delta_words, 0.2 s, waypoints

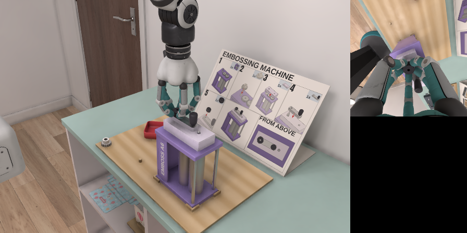R 10 408 710, 0 100 0, 79 0 -62, 22, tips 0 -18 146, 18 -6 147, 11 16 146, -11 16 146, -18 -7 146. Base. Camera 653, 0 52 86, 100 -1 0

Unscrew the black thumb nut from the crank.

R up 1 ccw 27 close 15t500512494i485505491m492488492r510488492l514505492 B500500500
